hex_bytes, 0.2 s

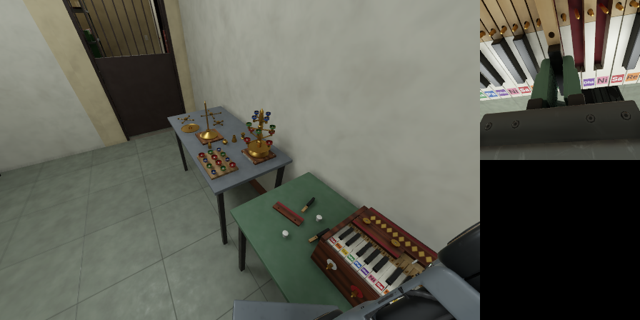R 518 583 149, 1 100 0, 51 0 -86, 11. Base. Camera 792, 0 62 79, 100 0 0

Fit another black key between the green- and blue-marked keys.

8237F983780E7E881DFF4800800800
